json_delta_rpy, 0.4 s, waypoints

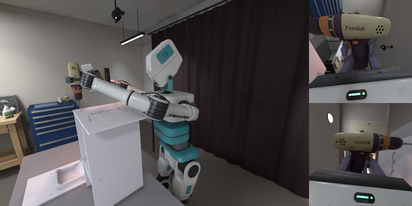R 562 -40 697, 4 100 1, -11 1 -99, 60. L 528 -81 711, -7 -99 9, 17 8 98, 47. Base. Camera 537 785 703, -41 -88 -22, -90 43 -3

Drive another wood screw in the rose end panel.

{"right": {"position": {"x": 2.8, "y": 1.1, "z": -12.6}, "rotation": {"roll": -0.4, "pitch": 0.9, "yaw": -0.5}, "grip": 0.40}, "left": {"position": {"x": -1.1, "y": 0.0, "z": -4.5}, "rotation": {"roll": 0.5, "pitch": 0.0, "yaw": -0.5}, "grip": 0.29}, "base": {"forward": -0.2, "left": 0.0, "turn_left": 0.0}}
